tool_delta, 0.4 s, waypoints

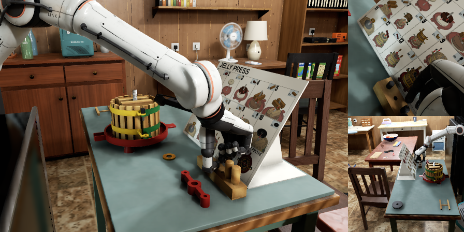R 119 371 695, 3 100 3, 62 -5 78, 11, tips 24 43 155, 25 90 157, 9 62 105, -14 57 94, -30 55 84. Base. Camera 414, 0 31 95, 100 0 0

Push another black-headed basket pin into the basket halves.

R500500500499500500490t500506500i501490500m500500500r500500500l500500500 B500500500
